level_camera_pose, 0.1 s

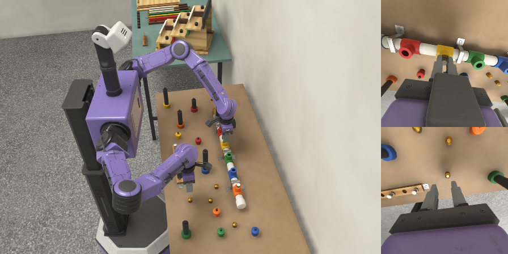R -57 1243 932, 0 100 0, 13 0 -99, 34. L 124 1253 1223, 0 100 0, 13 0 -99, 14. Base. Camera 2146, -3 69 72, 100 4 0
R486811483500600500513500401034 L531813556500600500513500401014 B500500500

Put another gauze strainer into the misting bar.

L531813556500600500513500401034
